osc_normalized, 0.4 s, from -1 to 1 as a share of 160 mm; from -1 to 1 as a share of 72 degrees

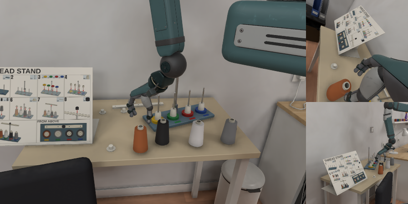R 454 -5 927, 0 0 -100, 100 -5 0, 58, tips 15 10 125, 24 83 126, 7 83 125. Base. Camera 22 497 1309, 54 -72 -44, -79 -61 3

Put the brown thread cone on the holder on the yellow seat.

[-0.001, -0.001, -0.010, 0.000, 0.000, 0.000, -0.20, 0.000, 0.000, 0.000, 0.000, 0.000, 0.000, 0.000, 0.000, 0.000, 0.000, 0.000, 0.000]
